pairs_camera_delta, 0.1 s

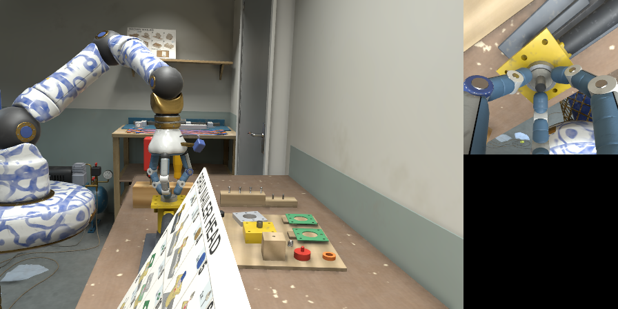R -149 85 898, -1 99 17, -87 8 -48, 26, tips 0 -20 147, 19 11 147, -18 10 146. Base. Camera 400, 3 -98 -18

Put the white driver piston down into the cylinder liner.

position x=+0 y=-7 z=-1 rotation rx=+0.0 ry=-0.1 rz=+0.5 grip=+1 thumb thumb_x=+0 thumb_y=+0 thumb_z=+0 index index_x=-1 index_y=+0 index_z=+0 middle middle_x=-1 middle_y=+1 middle_z=+1 | base forward=+0 left=+0 turn_left=+0.0
